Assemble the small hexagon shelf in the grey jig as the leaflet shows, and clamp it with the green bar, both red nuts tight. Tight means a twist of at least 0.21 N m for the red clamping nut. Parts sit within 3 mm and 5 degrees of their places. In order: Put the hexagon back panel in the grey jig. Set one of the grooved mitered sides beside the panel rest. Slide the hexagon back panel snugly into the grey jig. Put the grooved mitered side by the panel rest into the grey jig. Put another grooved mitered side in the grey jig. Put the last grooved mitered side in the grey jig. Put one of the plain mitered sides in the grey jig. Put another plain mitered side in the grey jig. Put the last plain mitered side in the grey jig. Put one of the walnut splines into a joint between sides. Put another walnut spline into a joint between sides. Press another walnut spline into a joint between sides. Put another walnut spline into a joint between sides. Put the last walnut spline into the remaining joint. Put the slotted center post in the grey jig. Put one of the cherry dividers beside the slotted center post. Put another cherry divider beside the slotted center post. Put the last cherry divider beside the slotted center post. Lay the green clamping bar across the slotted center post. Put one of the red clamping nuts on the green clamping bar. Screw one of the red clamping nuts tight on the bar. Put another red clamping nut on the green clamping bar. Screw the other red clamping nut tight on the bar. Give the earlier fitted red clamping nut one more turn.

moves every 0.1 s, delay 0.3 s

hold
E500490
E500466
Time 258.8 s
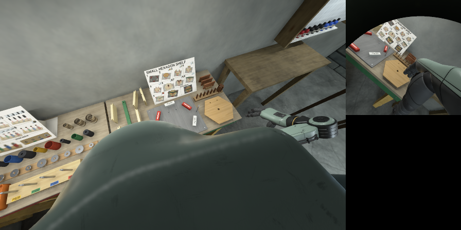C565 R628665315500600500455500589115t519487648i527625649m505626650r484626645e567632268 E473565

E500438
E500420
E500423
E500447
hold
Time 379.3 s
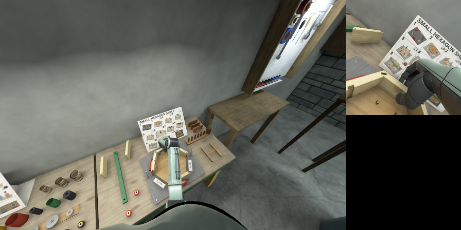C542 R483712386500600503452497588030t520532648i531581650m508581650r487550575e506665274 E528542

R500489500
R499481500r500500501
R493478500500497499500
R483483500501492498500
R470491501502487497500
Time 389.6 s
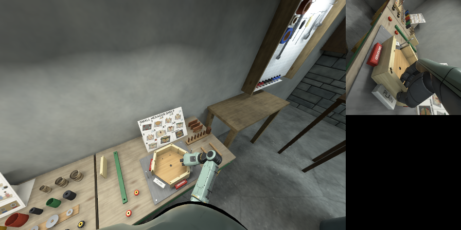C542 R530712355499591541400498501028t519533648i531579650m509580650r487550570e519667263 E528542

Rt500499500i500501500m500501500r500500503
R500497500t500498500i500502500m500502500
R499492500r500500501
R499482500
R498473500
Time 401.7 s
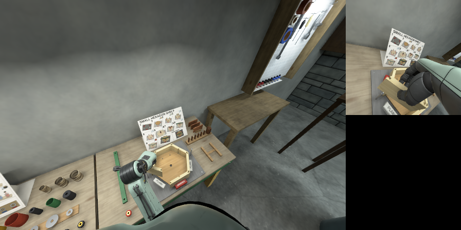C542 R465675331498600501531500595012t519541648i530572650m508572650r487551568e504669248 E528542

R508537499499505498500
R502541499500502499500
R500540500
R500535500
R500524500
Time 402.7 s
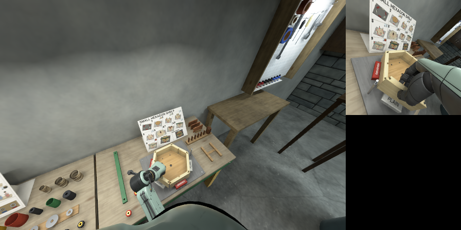C542 R476703330500600500553500585012t518541648i530572650m508572650r487551568e513669236 E528542

R503505505501500496500
R503507505501501497500
R502509503
R501511501500500499500
R500513500
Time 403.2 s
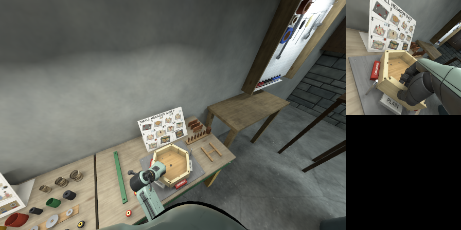C542 R477704331503600501553497585012t518541648i530572650m508572650r487551568e513669236 E528542

R500514500
R500513500
R500508500
hold
hold
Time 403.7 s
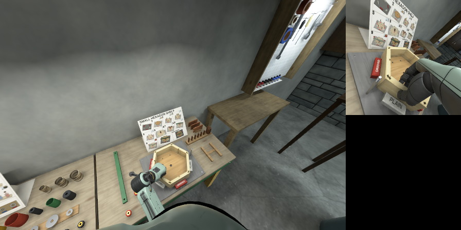C542 R477712332504600501553497584012t519541648i530572650m508572650r487551568e513669236 E528542

R500501500
R501499500
R501500500
R500502500
hold
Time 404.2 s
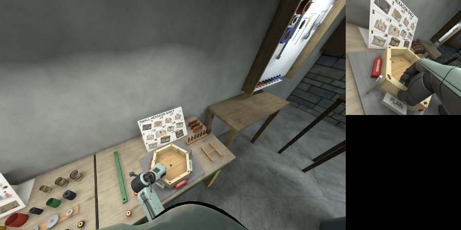C542 R477712332504600501554497584012t518541648i530572650m508572649r487551568e513669235 E528542

hold
hold
R500500500
hold
hold
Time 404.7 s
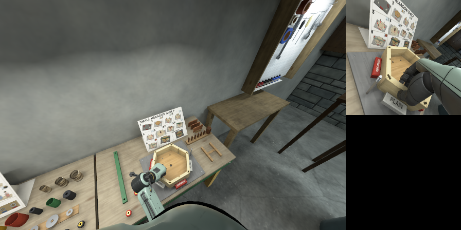C542 R477712332504600501554497584012t518541648i530572650m508572649r487551568e513669236 E528542

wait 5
Rt503519494i499490497m500490496
Rt501505499i500497499m500497499
Rt500499500i500501500m500501500
hold
Ri499501500m500501500
Rt500500499m500501500
Rt500497500i500503500m500503500
Rt500493500i500508500m500508500r500498504
Rt501493500i501507500m500506500r500499506
Rr500499506
Rt501499500r500499507
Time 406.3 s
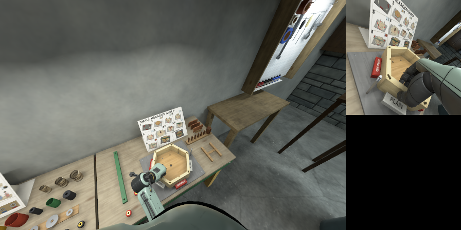C542 R477712332504600501553497584022t518536648i530577650m508577650r487551568e513669235 E528542

Rr500499506
R500497500r500499505
R500489500
R500482500
R500480500
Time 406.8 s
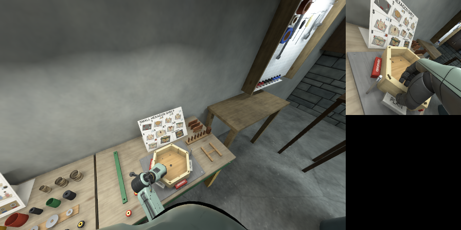C542 R477712332504600501553497584030t519532648i531581650m508581650r487549578e513669235 E528542

R500482500
R500490500
hold
hold
hold
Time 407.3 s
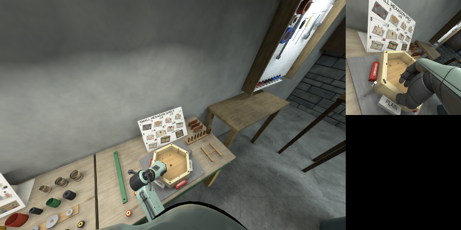C542 R477703332504600501553497584030t519532648i531581650m508581650r487549580e512669237 E528542

Rt500494502i499507502m499495496
Rt499480503i496522503m498480481
Rt500466501i493535500m499473461
Rt500463497i493533497m501479449
Rt501474496i493523495m501491464
Ri495510497m501500481
Rm500501493
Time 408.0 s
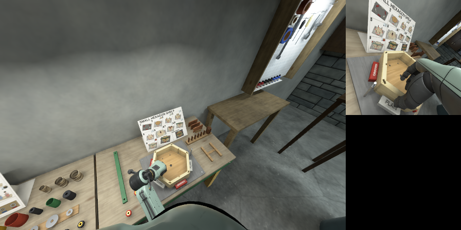C542 R477703332504600501553497584049t519513651i527603653m506561630r487549580e512669237 E528542

hold
R501500501t500506501i500498501
R502499503500499500500t500510501i500495501
R506499507500497500500t500512501i500492501
R513499518499494499500t500511500i500491501
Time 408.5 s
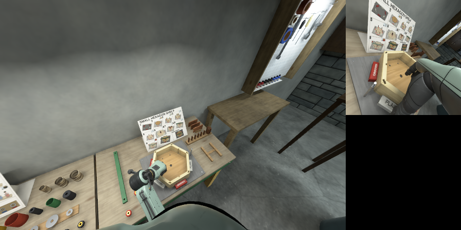C542 R477703332504600501553497584082t520488648i520625648m508553590r487549580e512669237 E528542

R520499528498491499500t500511500i500490500
R526499535498488499500t500511500i500490500
R529498538498486498500t500511500i500489500
R531497541499486498500t500511500i500490500
R531496542499485498500t500510500i500489500
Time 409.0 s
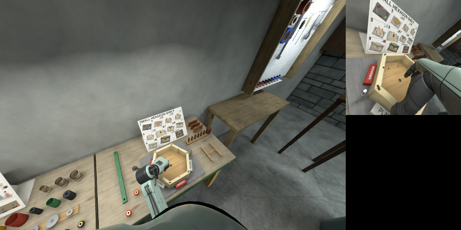C542 R483702340505600499546498589060t520504649i520613650m508553590r487549580e510669239 E528542

R531495542499485497500t500510500i500489500
R532494542500485497500t500509500i500489500
R532494542500485497500t500509500i500489500
R531494542499486497500t500508500i500489500
R531494542499485497500t500501499i500496499m500500499
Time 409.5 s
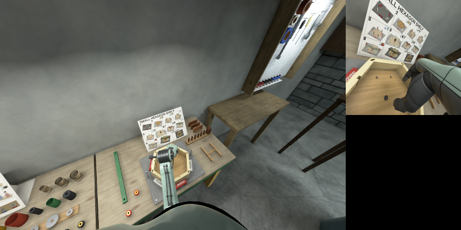C542 R500701362509600496519502598036t520520649i520596650m508553590r487549580e506669252 E528542

R531494542500485497500t500511498i501488498m500500497r500500497
R532495542500485497500t499500500i500498500m500499500r500499500
R531495542500485497500t500502501i500499501m500500501r500500501
R531496542500485497500t500506499i500494499m501500500r500500501
R530497540500485498500t500499500i499500500m500500501r500500501
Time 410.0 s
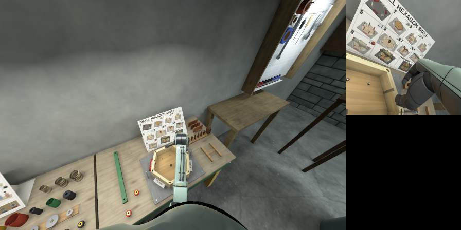C542 R519697387516599498488504599015t520532648i521580649m508553588r487549578e512663280 E528542

R527498536501487498500t500499500
R523498530501489498500i499504501
R514499519501493498500
R506499510501497499500
R502500503
